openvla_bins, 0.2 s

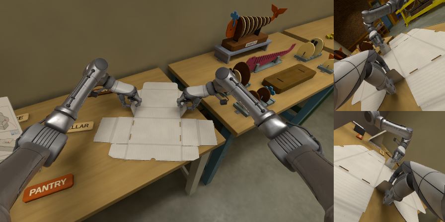R 87 -15 816, -34 62 70, -94 -28 -20, 10, tips 17 32 122, 18 69 124, 7 47 79, -11 44 71. L -167 -23 821, 18 67 72, -98 12 13, 10, tips 17 -32 122, 18 -70 123, 7 -47 78, -11 -43 72. Base. Head 0 47. Camera 635, 0 -68 -73

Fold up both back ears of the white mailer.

128 128 128 128 128 128 24 128 128 128 128 128 128 128 129 128 128 128 128 128 128 128 128 128 128 25 128 128 128 128 128 128 128 128 128 128 128 128 128 128 128 128 128
